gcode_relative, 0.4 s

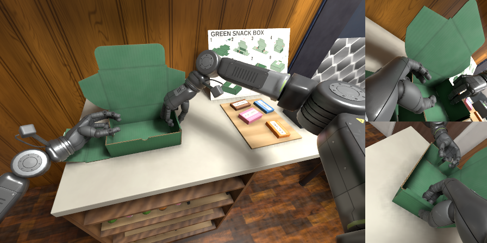R 561 -117 54, 1 1 -100, -3 100 1, 9, tips 17 39 124, 24 63 124, 6 63 122, -10 40 60, -21 40 54. L 563 81 80, 1 -100 -9, -100 -1 -5, 35, tips 15 -22 124, 24 -71 126, 6 -72 125, -10 -40 66, -22 -40 59. Base. Head -14 34. Camera 155 -23 448, 70 -20 -69, -24 -97 4

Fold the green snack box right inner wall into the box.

T1 G91 G1 X-0.1 Y-1.5 Z-1.2 A7.8 B0.1 C-0.1 S0.0
T1 M100 (thumb) 0.4 -0.2 1.2
T1 M100 (middle) -0.1 -1.0 -1.1
T1 M100 (ring) 0.1 1.0 -1.4
T1 M100 (little) -0.4 1.4 -2.5
T2 G91 G1 X-0.1 Y-0.3 Z0.1 A0.0 B0.0 C0.0 S38.4
